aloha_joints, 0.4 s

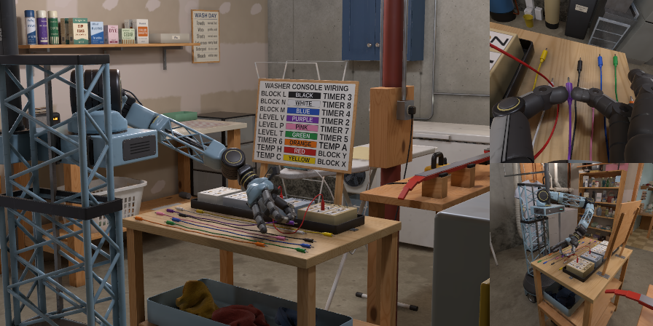R joints -41 96 -62 115 -121 -21 -41, 537 -336 51, -13 -81 -57, -99 6 14, 3, tips 0 -17 159, 30 97 175, 0 9 163, -30 110 169. Torso joints 679. Base. Camera -1436 -1426 607, 83 53 -16, 53 -85 -1
[-0.718, 1.680, -1.078, 2.016, -2.108, -0.364, -0.713, 0.02, 0.000, -0.017, 0.159, 0.030, 0.097, 0.175, 0.000, 0.009, 0.163, -0.030, 0.110, 0.169, 0.679, 0.000, 0.000, 0.000]

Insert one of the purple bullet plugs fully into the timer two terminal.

[-0.723, 1.667, -1.091, 2.028, -2.114, -0.370, -0.721, 0.00, 0.000, -0.004, 0.151, 0.030, 0.092, 0.177, 0.000, -0.013, 0.148, -0.030, 0.099, 0.176, 0.679, 0.000, 0.000, 0.000]
